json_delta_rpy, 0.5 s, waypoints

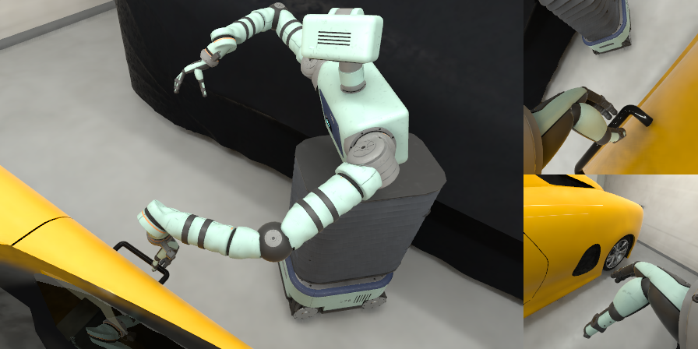R 559 -277 897, 16 46 -87, 94 -35 -2, 81, tips 13 -10 103, 18 89 104, 3 90 105. L 679 252 689, 48 32 -81, 56 60 57, 26, tips 13 -20 104, 18 -58 106, 4 -59 105. Camera 534 815 1608, -15 -68 -72, -98 17 5

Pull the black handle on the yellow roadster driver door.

{"right": {"position": {"x": -0.2, "y": 0.0, "z": 0.0}}, "left": {"position": {"x": 9.1, "y": 7.6, "z": -14.9}, "rotation": {"roll": -0.5, "pitch": 0.7, "yaw": 0.0}, "grip": 0.09, "thumb": {"thumb_x": 0.1, "thumb_y": -8.2, "thumb_z": 0.0}, "index": {"index_x": 0.0, "index_y": 13.1, "index_z": -0.8}, "middle": {"middle_x": 0.0, "middle_y": 9.6, "middle_z": 0.0}}}
